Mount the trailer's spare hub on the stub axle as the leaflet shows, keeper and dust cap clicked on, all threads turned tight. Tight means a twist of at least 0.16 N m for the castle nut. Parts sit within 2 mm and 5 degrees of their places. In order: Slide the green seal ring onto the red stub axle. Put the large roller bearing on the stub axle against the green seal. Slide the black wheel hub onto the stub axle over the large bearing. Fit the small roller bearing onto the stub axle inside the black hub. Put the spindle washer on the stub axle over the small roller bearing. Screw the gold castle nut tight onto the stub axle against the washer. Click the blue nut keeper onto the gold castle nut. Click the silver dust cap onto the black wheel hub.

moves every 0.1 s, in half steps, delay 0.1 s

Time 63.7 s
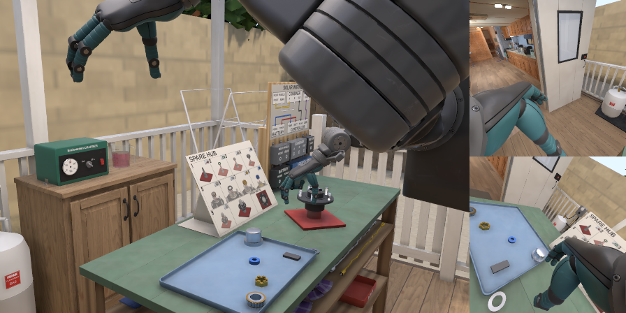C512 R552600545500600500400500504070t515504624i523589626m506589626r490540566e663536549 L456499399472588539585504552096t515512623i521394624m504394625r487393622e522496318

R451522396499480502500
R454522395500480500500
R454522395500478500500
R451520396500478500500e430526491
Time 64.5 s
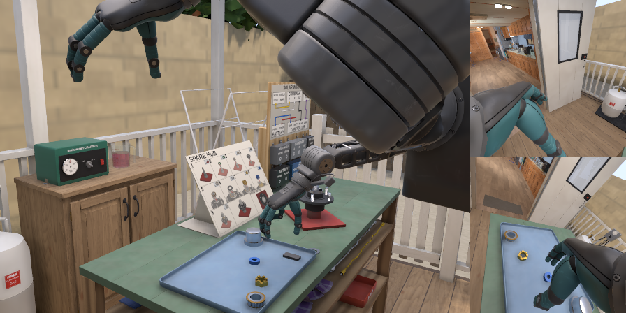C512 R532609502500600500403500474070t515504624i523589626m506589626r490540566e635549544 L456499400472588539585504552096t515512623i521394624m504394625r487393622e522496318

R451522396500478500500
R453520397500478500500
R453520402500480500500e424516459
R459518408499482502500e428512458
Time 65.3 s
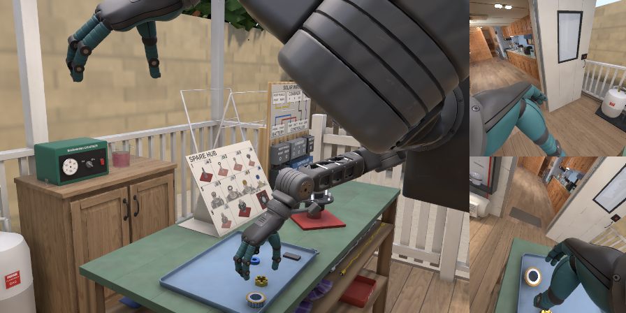C512 R516616467500600500413500451070t515504624i523589626m506589626r490540566e610555530 L456499399472588539585504552096t515512623i521394624m504394625r487393622e522496318

hold
hold
hold
hold
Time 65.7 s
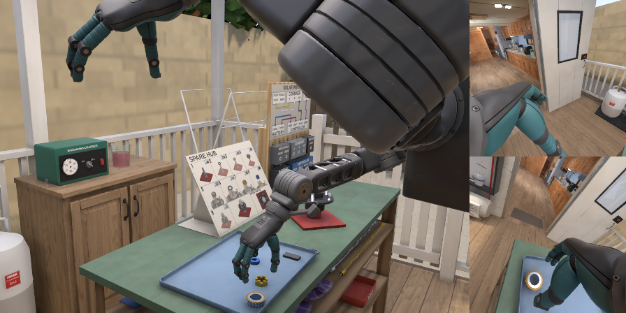C512 R516616466500600500413500451070t515504624i523589626m506589626r490540566e610555530 L456499400472588539585504552096t515512623i521394624m504394625r487393622e522496318

hold
hold
hold
R501502498
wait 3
R499512497t500505500i500496500m500496500
R498524495
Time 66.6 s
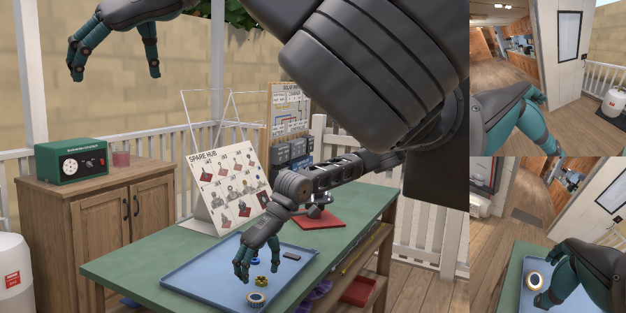C512 R516617466500600500413500451070t515504624i523589626m506589626r490540566e610556529 L456499400472588539585504552096t515512623i521394624m504394625r487393622e522496318

R497530492t500501500i500501500m500500499
R494530493t500507500i500498500m500497499r500501499
R494530493t500501500i500501500m500499500r500501500
R496530494t500506500i500497500m500496500r500500499
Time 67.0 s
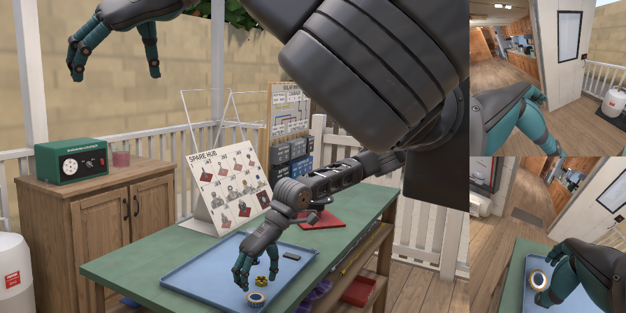C512 R515623465500600500413500451061t515510624i523586626m506585625r490540566e609559526 L456499400472588539585504552096t515512623i521394624m504394625r487393622e522496318

R497528497t500498500m501500500r500500501
R497528497
R499528497m500501500
R499524497
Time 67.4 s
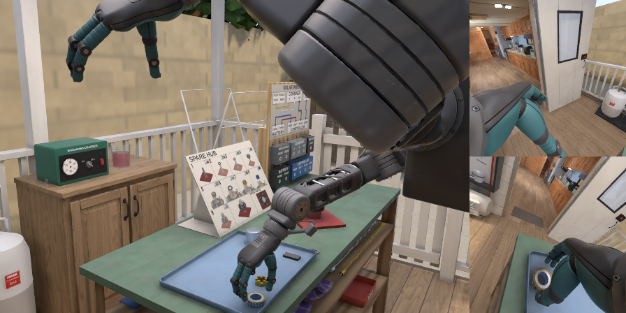C512 R514629464500600500413500451060t515510624i523585626m507585625r490540566e609561524 L456499400472588539585504552096t515512623i521394624m504394625r487393622e522496318

R498514499
hold
hold
hold
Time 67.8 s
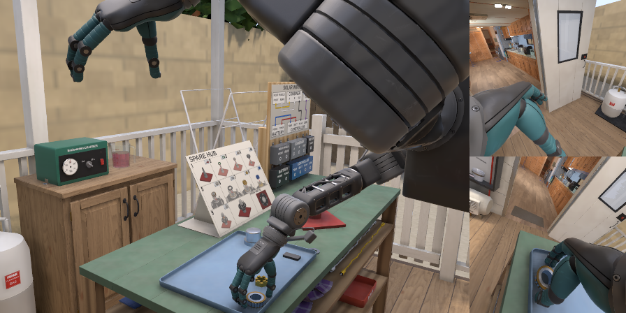C512 R514631464500600500413500450060t515509624i523585626m506585625r490541567e609562523 L456499400472588539585504552096t515512623i521394624m504394625r487393622e522496318

hold
Rt500512500i500489500m500488500
hold
Rt500511500i500489500m500488500
Rt500500499i500500499m500501500r500500499
Rt500505499i500500499m500499499r500500498
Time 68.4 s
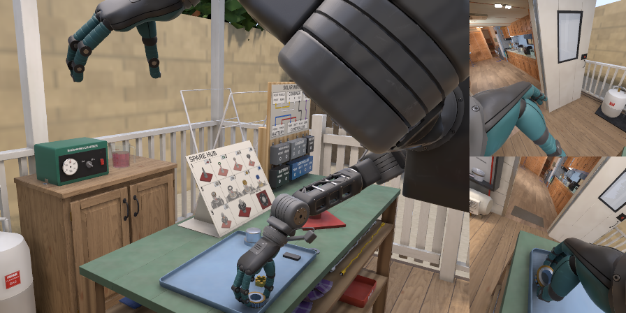C512 R514631464500600500413500450042t515518625i524574626m506575626r490541567e609562523 L456499400472588539585504552096t515512623i521394624m504394625r487393622e522496318

Rt501511498i500497499m500496498r500500497
Rt501512498i499495499m500494498r500500497
Rt501513498i499492499m500492498r500500497
Rm500492498r500500497
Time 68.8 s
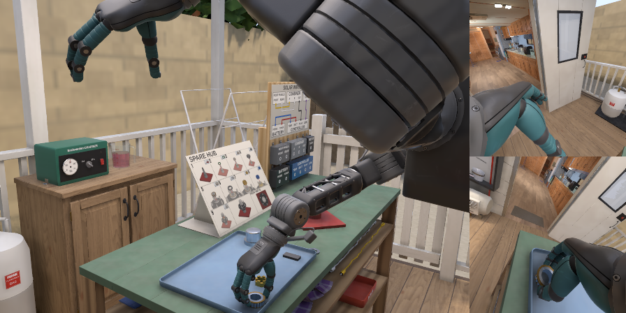C512 R514632464500600500413500450040t515520624i523574625m506575625r490541563e609562523 L456499399472588539585504552096t515512623i521394624m504394625r487393622e522496318

Rr500500497
Rt500513498r500500497
R500494500r500501497
R500482500
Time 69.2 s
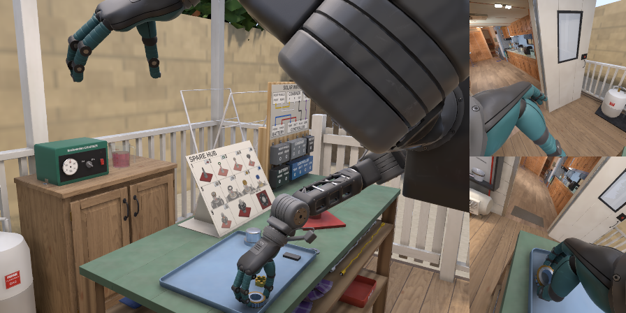C512 R514631464500600500413500450040t515519624i523573625m506574625r490541559e609562523 L456499399472588539585504552096t515512623i521394624m504394625r487393622e522496318

R500468504
R503454508500502500500r500501498
R512450529500506500500e516476530
R526454558500514500500e540476546
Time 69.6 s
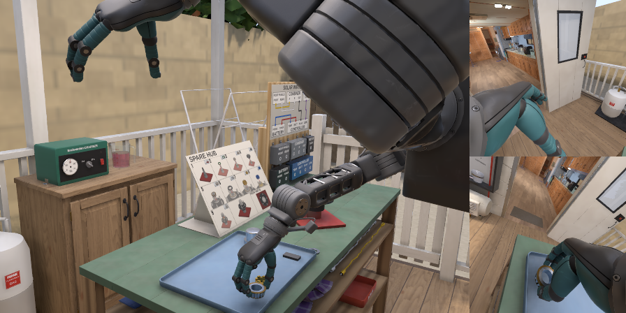C512 R515623466500600500412500452040t515519624i523573625m506574625r490542556e610559527 L456499399472588539585504552096t515512623i521394624m504394625r487393622e522496318

R540462589500520500500e563478553
R547470598501524498500e574482551
R548472601500524500500e576478546
R547476603500524500500
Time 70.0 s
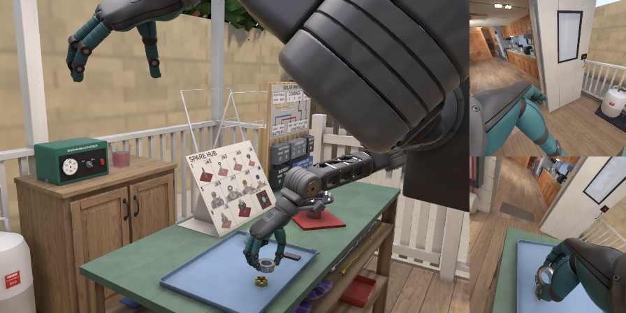C512 R524616485500600500406500466040t515519624i523573625m506574625r490542556e624554538 L456499399472588539585504552096t515512623i521394624m504394625r487393622e522496318

R548476606500524500500
R547476603501524498500
R547474603501524498500
R547474603500524500500
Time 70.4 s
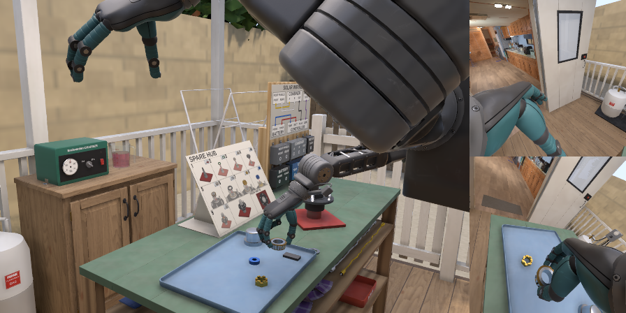C512 R534611506500600500401500483040t515519624i523573625m506574625r490542556e641549544 L456499399472588539585504552096t515512623i521394624m504394625r487393622e522496318

R547474603500524500500e570466519
R547476603500524500500e567462516
R545474602500524500500
R547474603500524500500
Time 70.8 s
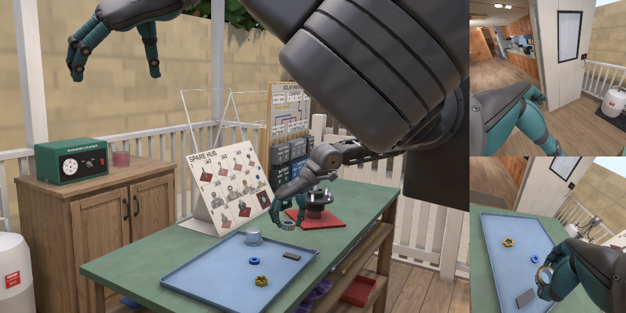C512 R543606528500600500400500500040t515519624i523573625m506574625r490542556e655542548 L456499400472588539585504552096t515512623i521394624m504394625r487393622e522496318

R547474603500522500500
R546474605501524498500
R547476603501524498500
R547476603500524500500
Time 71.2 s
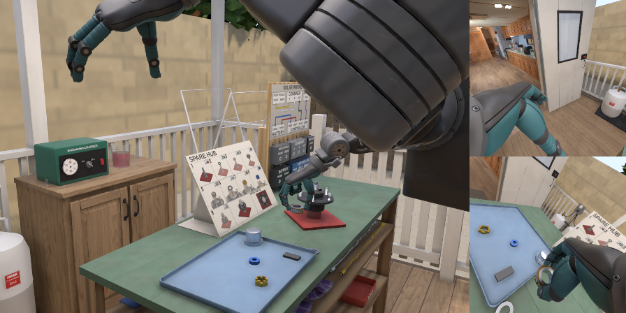C512 R553600549500600500402500517040t515519624i523573625m506574625r490542556e666537548 L456499399472588539585504552096t515512623i521394624m504394625r487393622e522496317

R547476603500524500500
R547474603500524500500e535470499
R547474603500524500500
R548474606500524500500
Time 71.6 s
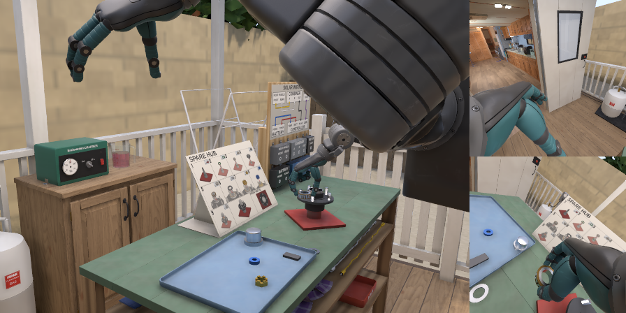C512 R563595570500600500406500534040t515519624i523573625m506574625r490542556e673531547 L456499399472588539585504552096t515512623i521394624m504394625r487393622e522497318

R547478603501524498500
R547484603501524498500
R547488603502524501500
R545494598500522500500
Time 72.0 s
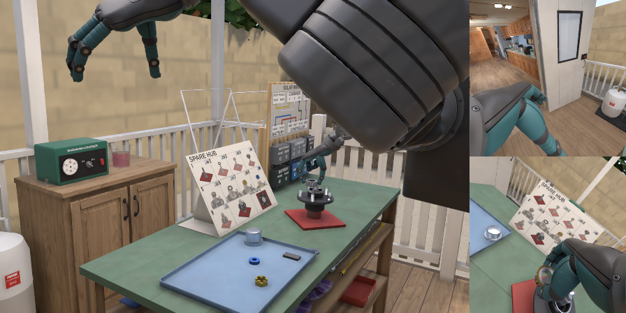C512 R573592592500600500413500550040t515519624i523573625m506574625r490542556e676529547 L456499400472588539585504552096t515512623i521394624m504394625r487393622e522496318

R538500582500520500500
R527502562500516500500
R517504537
R507502516
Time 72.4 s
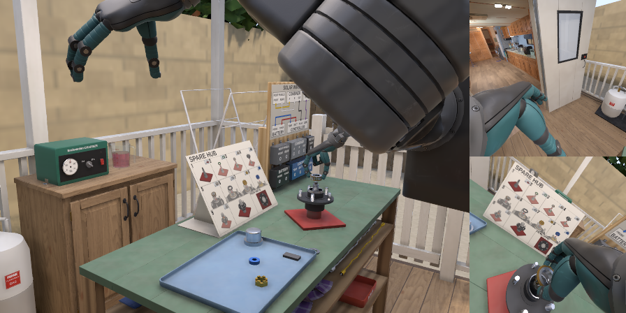C512 R579592605500600499419500559040t515519624i523573625m506574625r490542556e676529547 L456499400472588539585504552096t515512623i521394624m504394625r487393622e522496318

R502500505502502501500
hold
hold
hold
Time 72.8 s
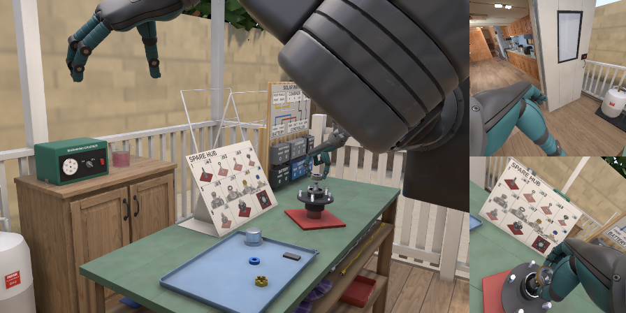C512 R579592606500600500419500559040t515519624i523573625m506574625r490542556e676529547 L456499399472588539585504552096t515512623i521394624m504394625r487393622e522496318

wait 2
R497508497
R495516496e495498502
R495524496
R497526501
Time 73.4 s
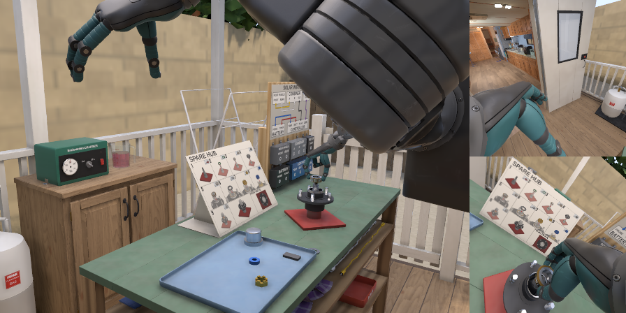C512 R578595606500600500419500559040t515519624i523573625m506574625r490542556e675529547 L456499399472588539585504552096t515512623i521394624m504394625r487393622e522496318

R500530500t502513498m500493499r500501500
R502530501
R502524501
R500518500
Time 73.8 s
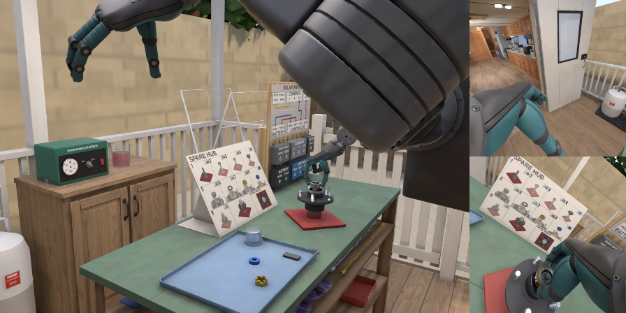C512 R579601606500600500419500559040t516519624i523573625m506574625r490543556e674531547 L456499399472588539585504552096t515512623i521394624m504394625r487393622e522496318

R498516499
R500514500
R500508500
hold
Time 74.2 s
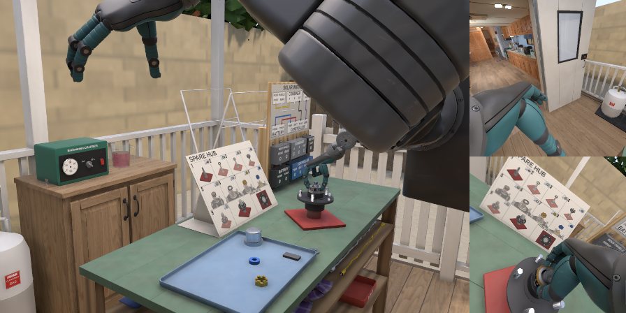C512 R578603606500600500419499559040t516519624i523573625m506574625r490543556e673532547 L456499400472588539585504552096t515512623i521394624m504394625r487393622e522496318

hold
Rt500507499i500497499m500497499
Rt500501500i500501500m500499500
Rt500498500i500502500m500502500
Rt500496500i500504500m500504500
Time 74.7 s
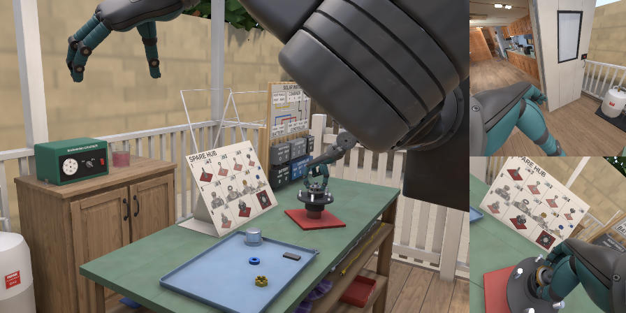C512 R578603606500600501419499559042t515517624i524574625m506574625r490543556e674532547 L456499400472588539585504552096t515512623i521394624m504394625r487393622e522496318

Rt500491500i500510501m500511501r500499502
Rt500491500i500509500m500512501r500498506
Rt500495500r500497507
Rt500499500m500501500r500498506
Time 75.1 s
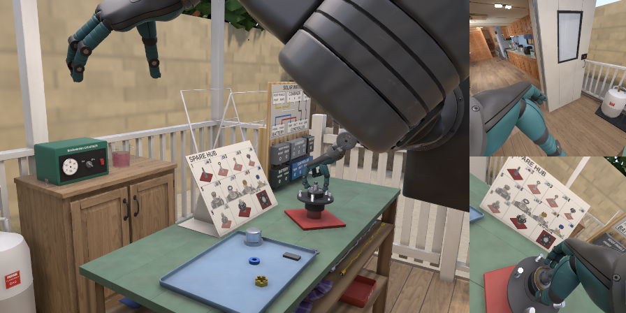C512 R578604605500600500419500559061t515508624i524583625m506585625r490542560e673532547 L456499399472588539585504552096t515512623i521394624m504394625r487393622e522496318

R499488502t500501500r500499504
R500468500
R498452488
R496450468498498499500r500500501
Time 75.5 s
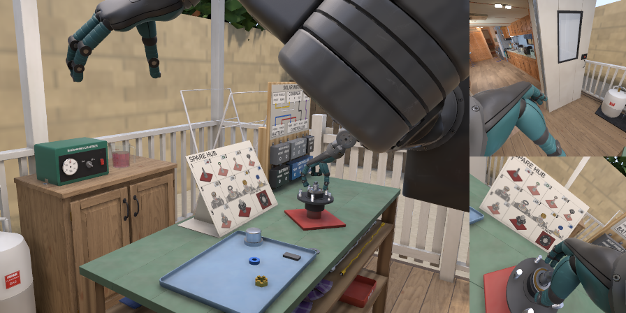C512 R578599606500600500420499559061t515509624i524584625m506585625r490540565e675531547 L456499399472588539585504552096t515512623i521394624m504394625r487393622e522496318

R489472442498496499500
R485508419500496500500
R483540403500496500500
R483550398500496500500
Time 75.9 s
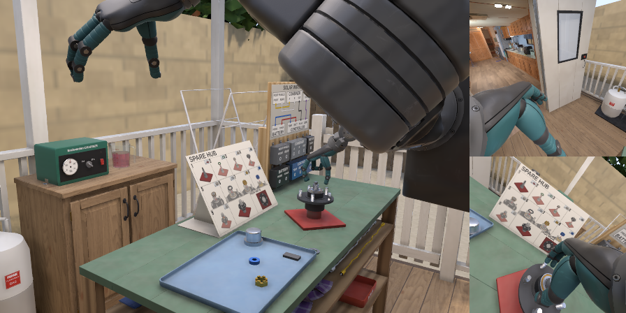C512 R576597592500600500418500557061t515509624i524584625m506585625r490540566e679530546 L456499400472588539585504552096t515512623i521394624m504394625r487393622e522496318

R483550398500496500500
R481550397500496500500e497516497
R481548397500496500500
R482546400500496500500
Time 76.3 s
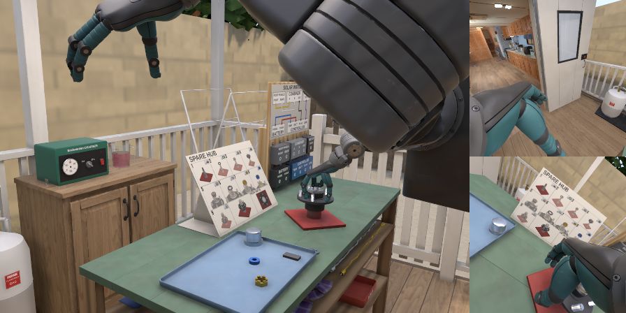C512 R572607571500600500417500555061t515509624i524584625m506585625r490540566e679534545 L456499399472588539585504552096t515512623i521394624m504394625r487393622e522496318

R485550399498496499500
R483550398498496499500
R481548402500496500500
R482544406500496500500
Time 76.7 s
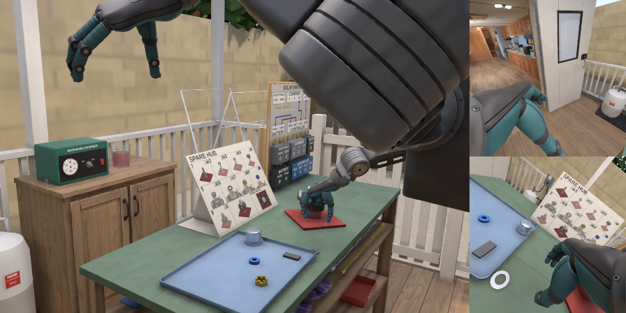C512 R569617550500600500415500553061t515509624i524584625m506585625r490540566e676542543 L456499400472588539585504552096t515512623i521394624m504394625r487393622e522496318

R486538421500496500500
R489528442
R495516464500498500500
R498506484
